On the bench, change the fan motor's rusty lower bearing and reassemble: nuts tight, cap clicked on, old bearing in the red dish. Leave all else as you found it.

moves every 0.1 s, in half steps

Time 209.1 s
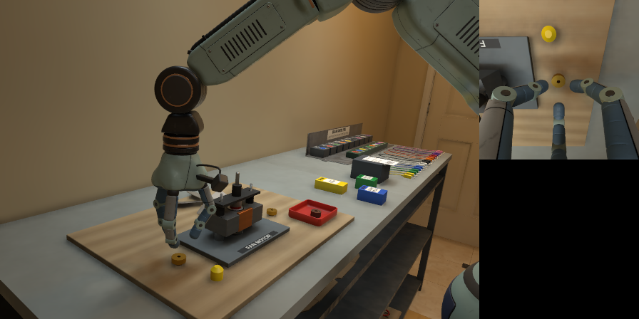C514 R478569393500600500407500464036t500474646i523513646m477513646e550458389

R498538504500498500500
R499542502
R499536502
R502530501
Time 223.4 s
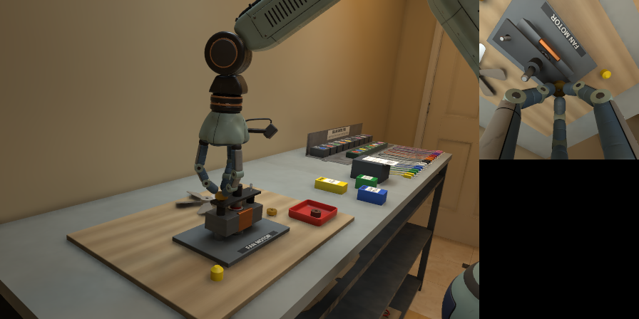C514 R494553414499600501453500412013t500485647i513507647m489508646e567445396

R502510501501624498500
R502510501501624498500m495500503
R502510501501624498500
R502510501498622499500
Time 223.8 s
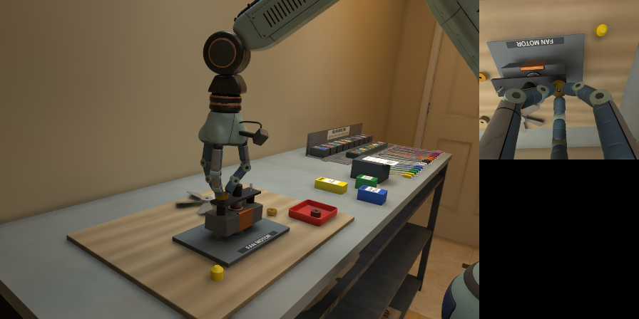C514 R494553414500600501402500482013t500485647i513507647m489507646e566445396

R502510501500624500500m494500503
R502510501501622498500i500500499
R503510499499622497500
R503510499498624499500m493501504
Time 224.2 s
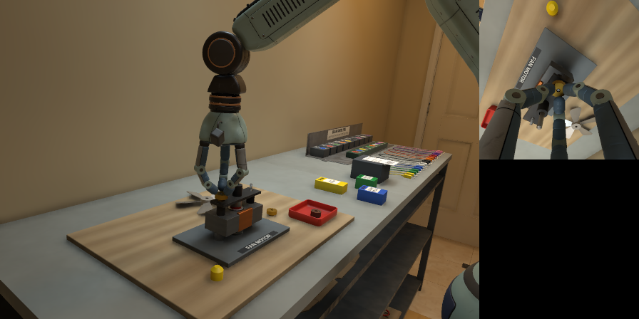C514 R494553415501600500425500566013t500485647i512508646m488507646e566445396

R503510499500622500500i501500500
R501510498501622498500
R501510498498622499500m492501504
R501512498500624500500
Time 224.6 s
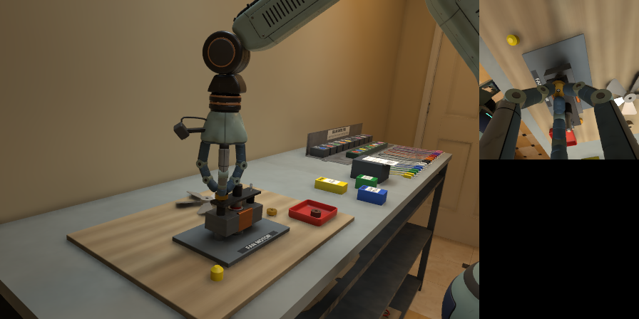C514 R495553415501600499505501600013t500485647i513507646m488507647e566445396

R501512498500624500500m492501503
R501512498500622500500m492502503
R501512498500624500500
R499512497500624500500
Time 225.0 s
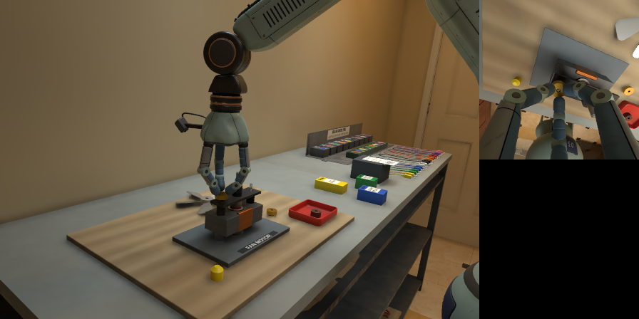C514 R495553415501600499574500568014t500485647i513507646m488507646e566445396

R499510497502624501500
R498510499502614501500m491502503
R498510499500574500500
R498510499500526500500
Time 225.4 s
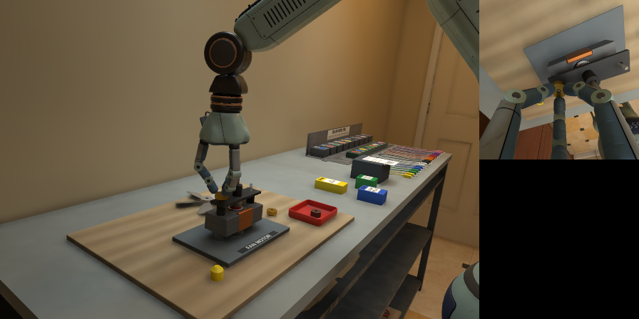C514 R495553414500600499600500498014t500485647i513507646m488508646e566445396

Rm491501504
hold
hold
R500504500m490501504
R500500500500494500500
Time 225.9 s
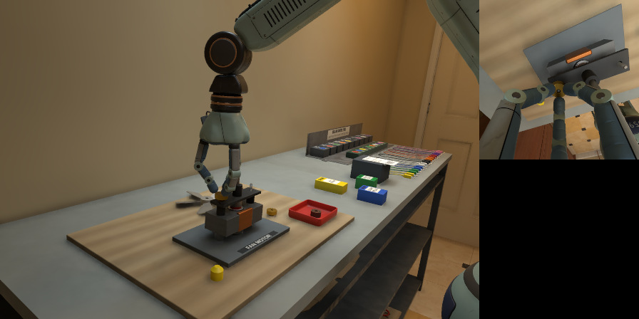C514 R495553415500600499600500498014t500485647i513507646m487508646e567445396

R499498497500452500500m491501504
R499498497500406500500m499500501
R500496500499384502500m506499498
R499498502497382501500m508499497
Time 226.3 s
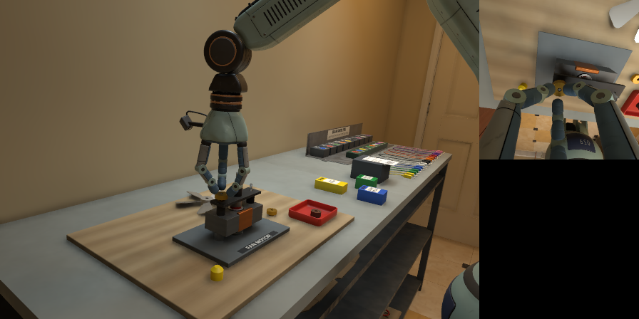C514 R495552414500600499585501553018t500485647i513507646m481508649e567445396

R499500502498382499500
R500502500500380500500
R501502498500382500500
R500500500498380499500
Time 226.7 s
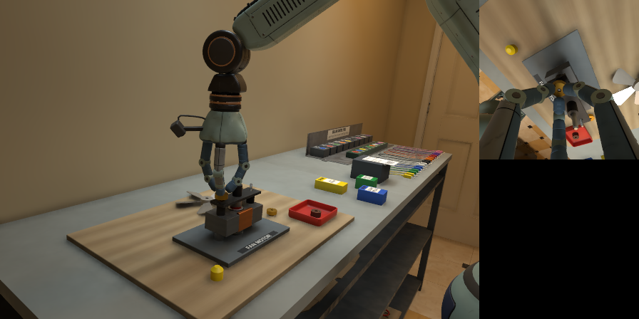C514 R495552414501600499501501600015t500485647i513507646m487508647e566445396

R500500500498382499500
R500502500497380501500
R500500500499378502500
R500500500500378500500
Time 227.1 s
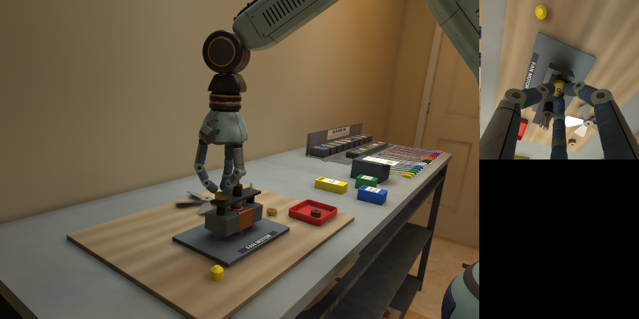C514 R495552414501600500423501564015t500485647i513507646m487508647e566445396

R500500500498380499500
R500502500498380499500
R500500500500382500500
R500500500500380500500
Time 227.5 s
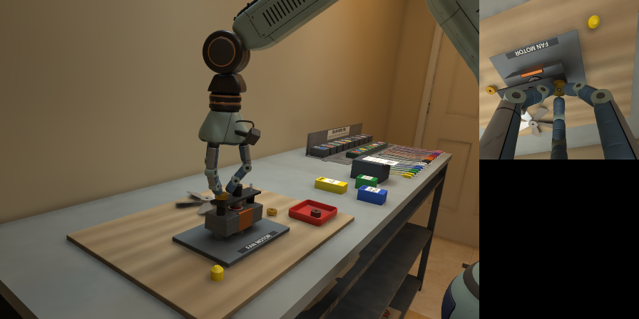C514 R495552414501600500402501480015t500485647i513507646m487508647e566445396

R500500500498380499500
R500500500498380499500
R500500500500378500500
R500500500500378500500
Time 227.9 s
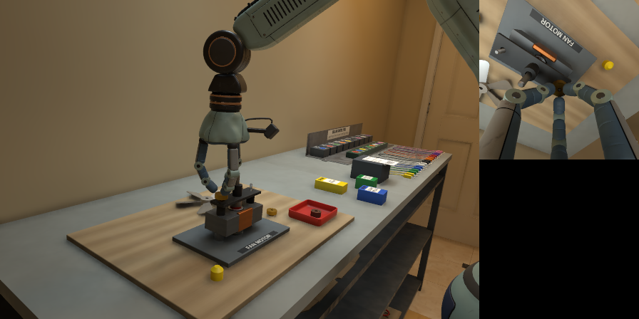C514 R495553414500600501455501411015t500485647i513507646m487508647e567445396

R500500500498378499500
R500502500498380499500
R500502500499382502500
R500500500499380502500
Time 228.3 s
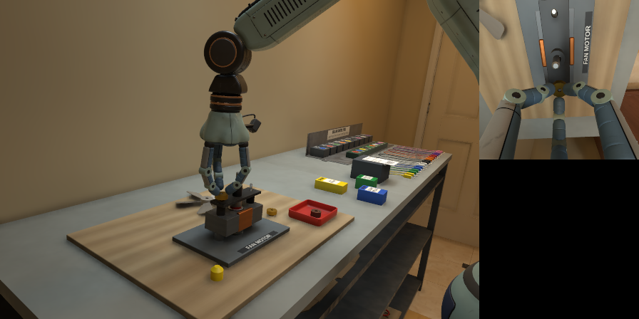C514 R494553414500600500531500405015t500485647i513507646m487508647e567445396

R502500501500380500500
R500502500498388499500
R500506500498428499500
R500510500500482500500
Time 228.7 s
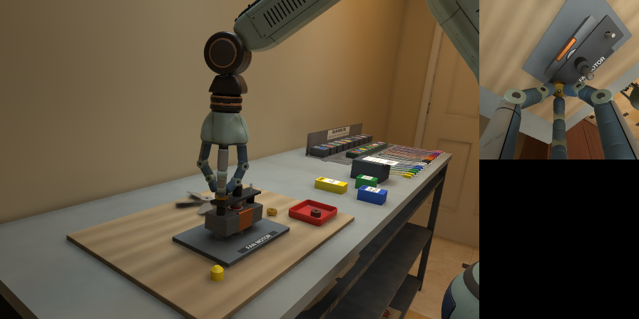C514 R495553414500600499588500452014t500485647i512508646m487508647e567445396

R500510500502546501500
R500510500500596500500
R498510499500616500500i501501502
R498508499501620498500m500499500
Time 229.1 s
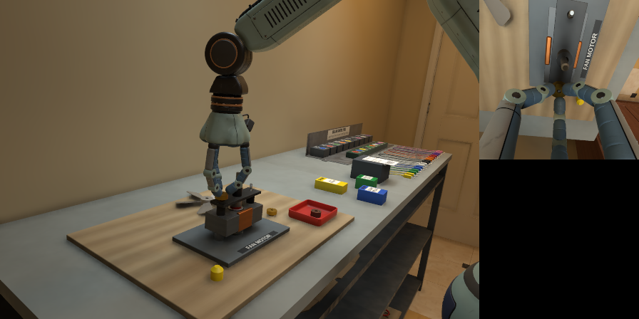C514 R495553414500600500538500408014t500485647i513506645m487508647e567445396

R498508499503624499500
R498510499502622501500
R499510502502622501500i501503503
R499510502502626501500m500499500
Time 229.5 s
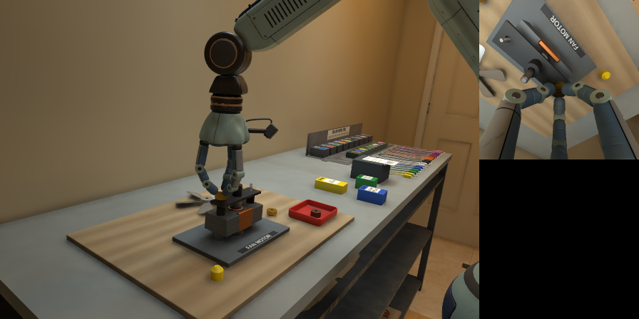C514 R495553414500600500452500412014t500485647i512506646m487508647e566445396

R497510501502624501500
R497510501500622500500
R499510502501622498500i502504503
R499510502503622499500
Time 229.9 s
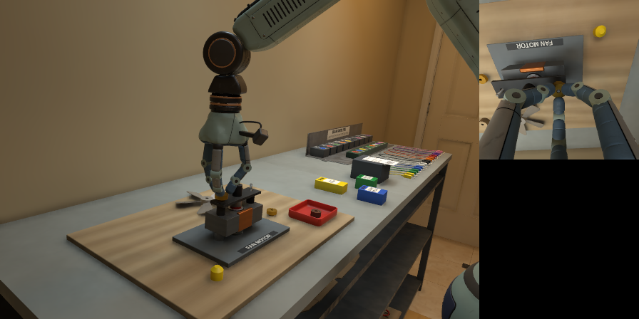C514 R495553414501600500401501483013t500485647i512506646m486507647e566445396

R499512502503622499500i503505503
R501512503501622498500m501500499
R501512503501624498500
R501512503503624499500i504506503
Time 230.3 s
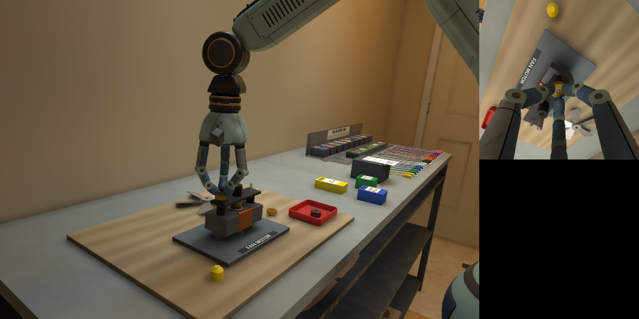C514 R494553414501600499425501566014t500485647i512506646m486508647e566445396

R501512503503622499500m502499499
R502512501501624498500
R502510501501626498500i505507503
R502510501501624498500
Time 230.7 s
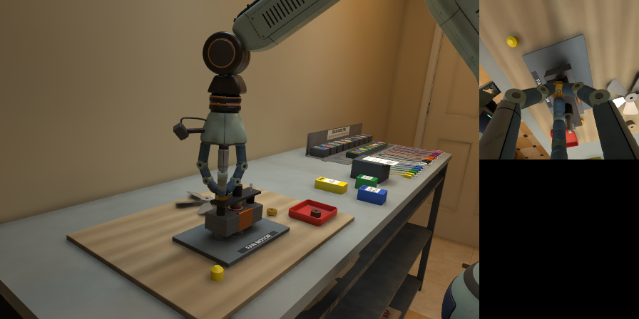C514 R494553414500600500505500600014t500485647i512506646m486508647e566445396

R502512501500622500500
R502510501500624500500
R502510501501620498500i505507504
R500510500501622498500m502499499
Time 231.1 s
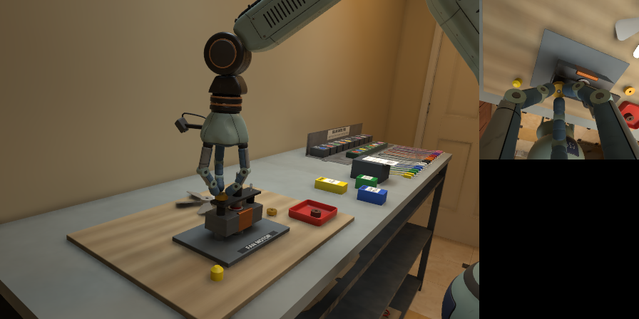C514 R494553414500600500574501567014t500485647i512507646m486508647e566445396

R501510498500622500500
R503510499500616500500i506507504
R503510499498574499500m502498499
R501510498498530499500i506507504
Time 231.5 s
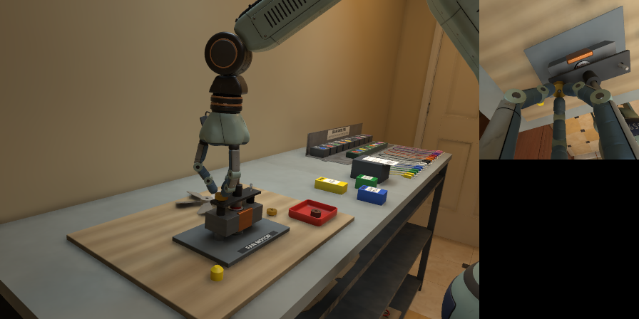C514 R495553414499600500600501499014t500485647i512507646m487508647e567445396

Rm502498499
hold
Ri506507504
R502506501m502497499
R502500501498492499500
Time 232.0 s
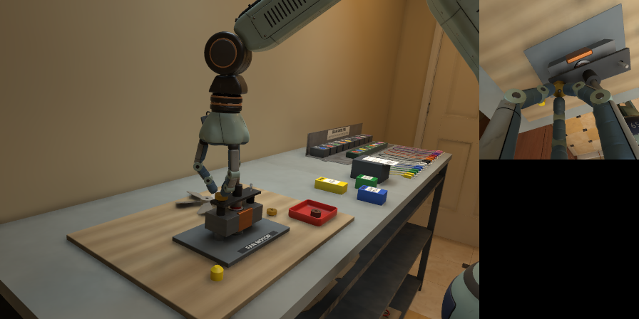C514 R494553414499600500600501496014t500485647i513507647m487508646e567445396

R502498501498452499500
R500498500500408500500i501501500m500501500
R500498500500386500500i496495498m499502501
R500500500498378499500i495494497
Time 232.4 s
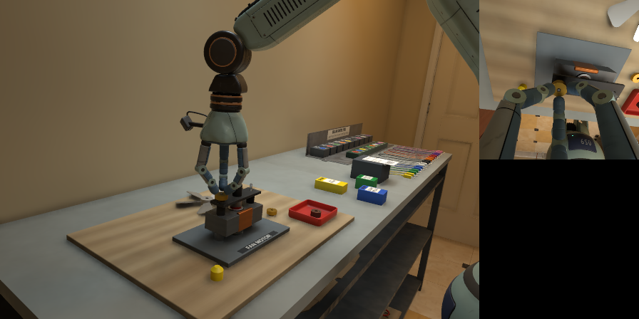C514 R495553414500600499579500561016t500485647i516511649m488507646e567445396

R500500500498380499500
R500500500497382501500
R500500500497380501500
R500500500498378499500
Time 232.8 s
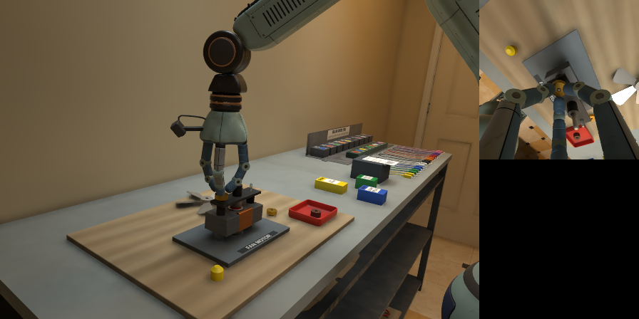C514 R495553414501600499513501599014t500485647i513508647m488507647e566445396

R500500500500380500500
R500502500500378500500
R500502500498380499500
R500500500498380499500
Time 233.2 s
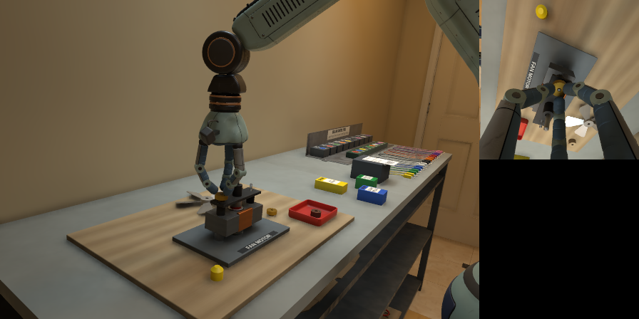C514 R495553414501600500423501563014t500485647i513508647m488507647e566445396

R500500500498380499500
R501500498500382500500
R500500500500382500500
R500500500498380499500
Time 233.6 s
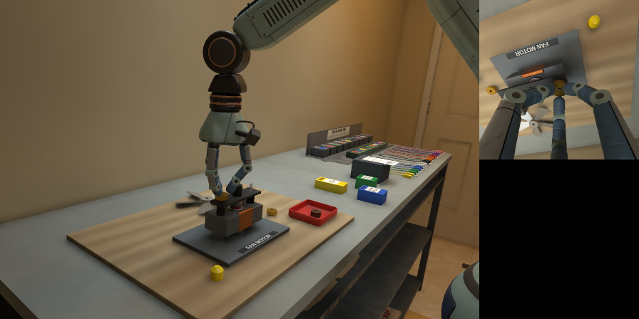C514 R495553414501600501402501480014t500485647i513508647m488507647e566445396

R500502500498380499500
R500502500498382499500
R500500500498380499500
R500500500500380500500
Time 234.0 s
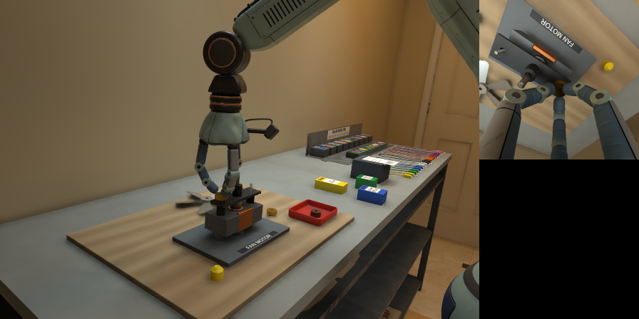C514 R495553414501600500455501411014t500485647i513508647m488507647e566445396

R500500500499380502500
R500500500497382501500
R500500500498378499500
R500500500500380500500
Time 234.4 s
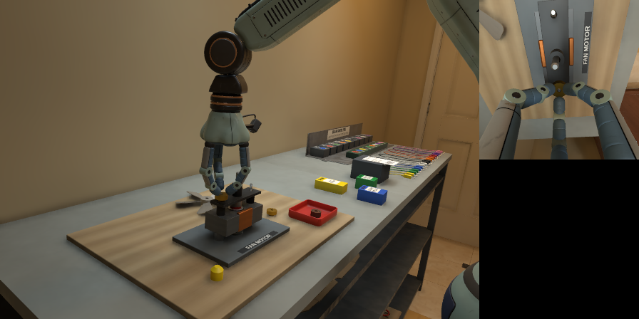C514 R495553414500600500530500405014t500485647i513508647m488507647e567445396

R500500500500378500500
R500502500500388500500
R500506500500430500500
R500512500500482500500
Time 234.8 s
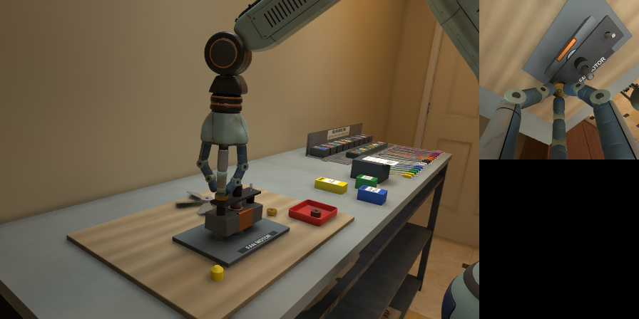C514 R495553414499600500587501451014t500485647i513508647m488507646e567445396

R500512500500546500500
R500510500500594500500m499501501
R500510500500616500500m498501501
R500510500501620498500m498501502
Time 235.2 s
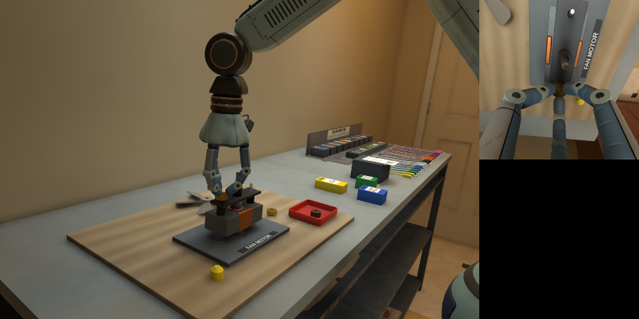C514 R495553414499600500539500408013t500485647i514507647m489507645e567445396

R500510500501624498500i499501499m497501502
R500510500503626499500
R502508501503626499500m496502503
R502508501500622500500i498501500
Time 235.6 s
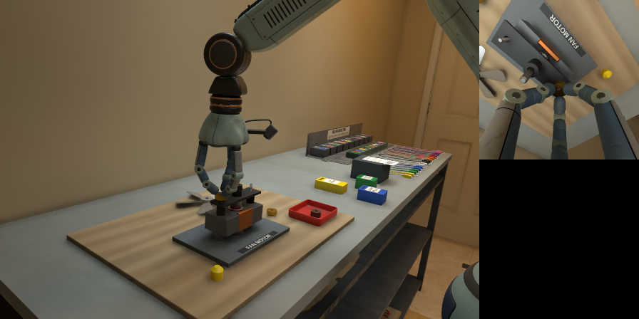C514 R494553414500600501452501412013t500485647i513508646m489507645e566445396

R502508501500620500500i499500500m495502503
R502508501501624498500m494502503
R500510500501622498500i500499500
R500510500501622498500m493501504
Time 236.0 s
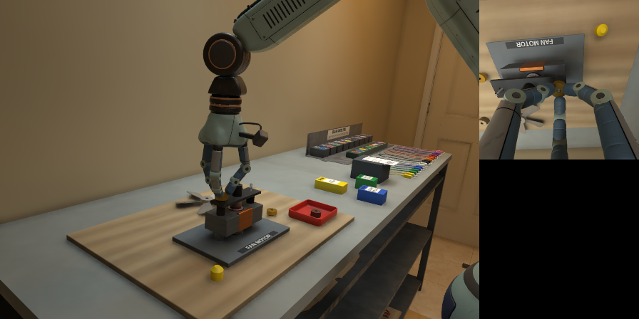C514 R494554414500600501402500482013t500485647i513507646m490507645e566445396

R502508501501624498500m492501504
R502508501500624500500
R502510501500622500500m491501504
R502510501498624499500
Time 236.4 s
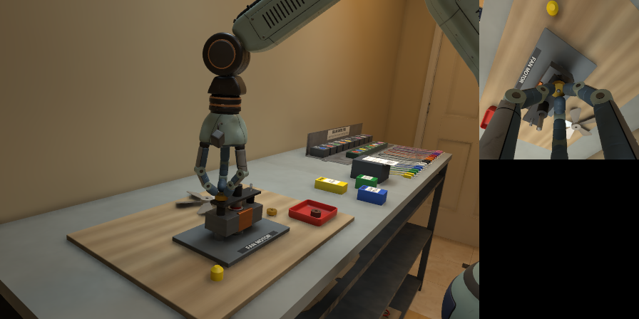C514 R494553414501600500425500567013t500485647i513507646m489507646e566445396

R502510501498624499500m490502504
R501510498500622500500m490502505
R501510498501624498500
R501510498501622498500m489502505
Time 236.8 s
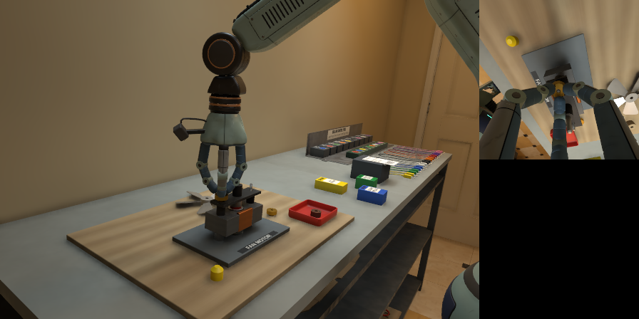C514 R494553415501600500505500600013t500485647i513507646m489507646e566446396

R503510499500622500500
R503510499500624500500
R501510498500622500500m489502504
R501510498500624500500m488502504
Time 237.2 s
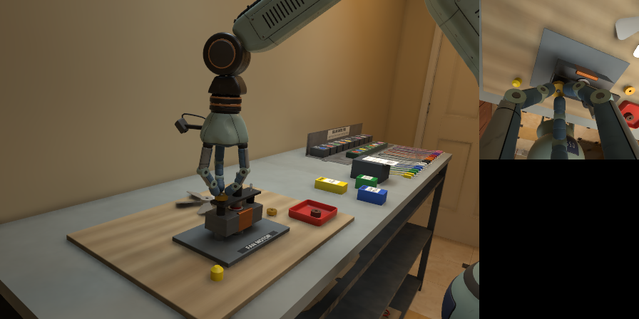C514 R495553415500600499582500558013t500485647i513507646m489507646e566445396

R501510498502622501500
R499510497502614501500m487502505
R499510497500572500500
R499510497500528500500
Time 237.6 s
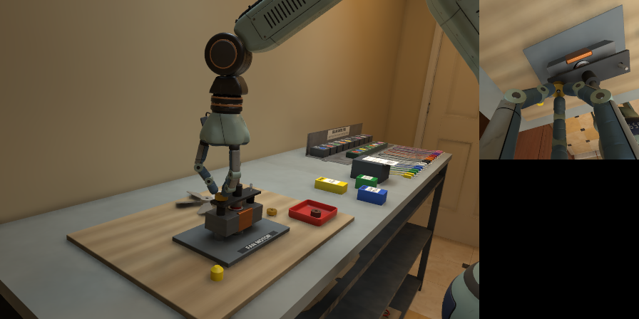C514 R495553415500600499600500497013t500485647i513507646m488507646e566445396

Rm487502505
hold
R499510497500502500500m486502505
R499504497
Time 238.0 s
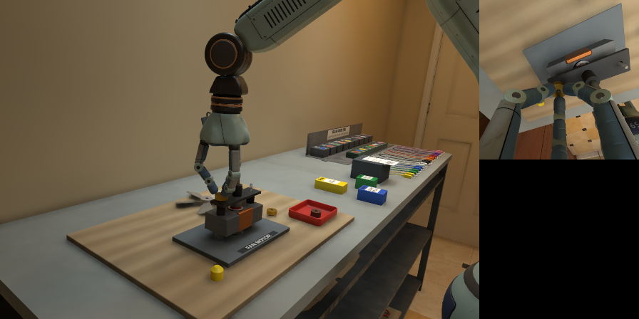C514 R495553415500600499600500497013t500485647i513507646m488507646e566445396

R499500497500494500500
R499498497500452500500
R500496500500408500500m503500498
R499498502498386499500m510499496
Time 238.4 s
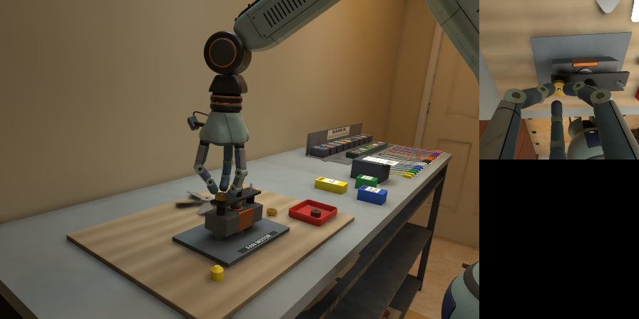C514 R495553414500600499591500541020t500485647i513507646m478509650e567445396

R500500500498382499500m510499496
R500500500497380501500m507499498
R500500500499380502500m503499499
R500500500500380500500
